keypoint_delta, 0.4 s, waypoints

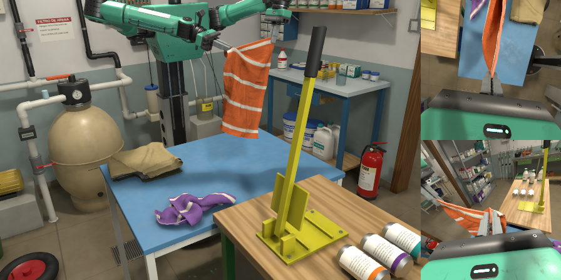R 59 213 1356, 81 35 -48, -53 6 -85, 7. L 249 205 1452, -23 96 -13, -48 1 88, 3. Base. Camera 1586, -2 41 91, 100 5 0

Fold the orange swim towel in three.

R485511477518481538531480541 L500500499501500497497500505 B500500500
